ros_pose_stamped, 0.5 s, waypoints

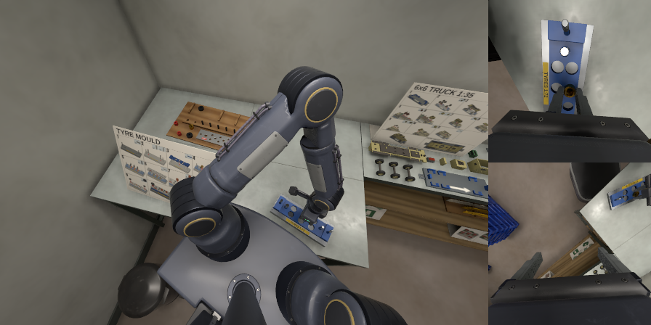R 331 -431 1157, 1 0 -100, 29 96 0, 110. L 306 -61 830, 0 0 -100, 100 1 0, 23. Base. Head 35 61. Camera 26 35 1575, 39 27 -88, 57 -82 0
right_pose: {position: {x: 0.3312, y: -0.4311, z: 1.1573}, orientation: {x: 0.149, y: 0.989, z: 0.000, w: 0.003}}
right_gripper: {position: 0.1100}
left_pose: {position: {x: 0.3064, y: -0.0607, z: 0.8299}, orientation: {x: -0.702, y: -0.712, z: 0.000, w: 0.002}}
left_gripper: {position: 0.0229}
base: {forward: 0.0000, left: 0.0000, turn_left: 0.000}
head: {pan: 0.603, tilt: 1.073}

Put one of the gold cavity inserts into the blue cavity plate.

right_pose: {position: {x: 0.3312, y: -0.4313, z: 1.1573}, orientation: {x: 0.147, y: 0.989, z: -0.001, w: 0.001}}
left_pose: {position: {x: 0.3062, y: -0.0612, z: 0.8244}, orientation: {x: -0.702, y: -0.713, z: -0.001, w: 0.000}}
left_gripper: {position: 0.0379}
base: {forward: 0.0000, left: -0.0001, turn_left: 0.000}
head: {pan: 0.601, tilt: 1.071}
